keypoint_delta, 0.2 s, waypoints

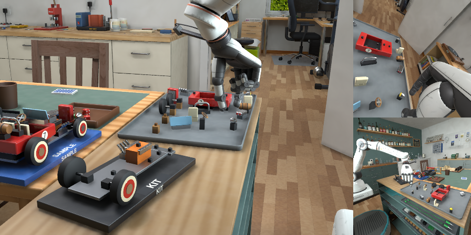R 156 290 1076, 1 100 -2, 75 1 66, 22, tips 21 36 177, 22 97 179, 9 62 105, -14 57 94, -30 56 85. Base. Camera 1137, 0 30 95, 100 -1 0

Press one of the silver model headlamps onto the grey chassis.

R521514528503500505493500503t501500500i500500500m500500500r500500500l500500500 B500500500
